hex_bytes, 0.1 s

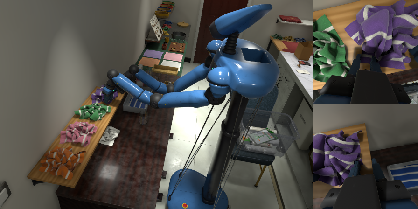R -239 939 1521, -61 79 10, 17 1 99, 37. L -268 933 1354, -21 97 13, 54 0 84, 31. Base. Camera 1247, 4 57 82, 100 -7 0

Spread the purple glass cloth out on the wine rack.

8057F67CD7FB81B7F99A4800800800800800800AAB800800800
